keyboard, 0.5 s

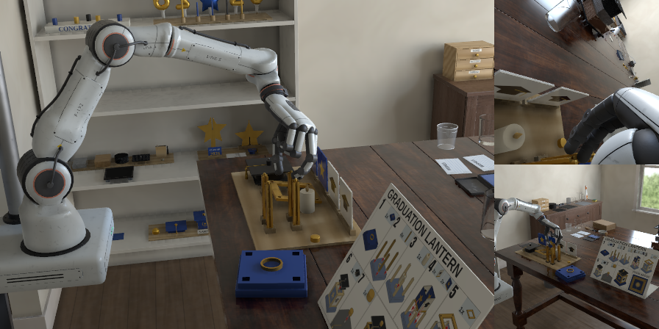R 84 629 1547, -22 93 -31, 80 0 -59, 34, tips 21 38 176, 34 94 178, 9 94 178, -14 57 94, -31 55 85. Base. Camera 778, -1 37 93, 100 4 0

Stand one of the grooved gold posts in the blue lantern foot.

> d1 f18 x11 thumb 2 10 -1 index -1 -5 -1 middle -1 -5 -1 ring 0 1 -3 little 0 1 -4
